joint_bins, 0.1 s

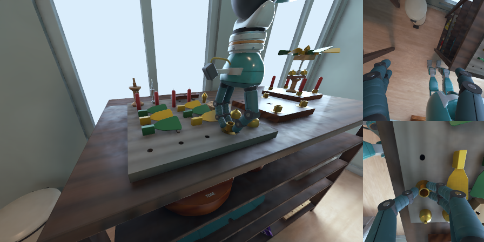R joints 102 102 -91 143 87 -69 77, 320 -300 42, -1 0 -100, 97 -22 -1, 16, tips 0 -18 146, 12 14 147, -12 17 147. L joints 114 74 -53 98 -72 115 -33, 473 243 299, 0 0 -100, 0 -100 0, 126, tips 0 75 145, 12 -74 147, -12 -74 147. Torso joints 409. Base. Head -35 25. Camera 175 -53 170, 74 -52 -42, -57 -82 0

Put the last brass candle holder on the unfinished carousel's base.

128 128 128 128 128 128 128 0 128 131 127 128 127 127 128 126 127 128 128 128 128 128 128 128 255 128 128 128 128 128 128 128 128 128 128 128 128 128 128 128
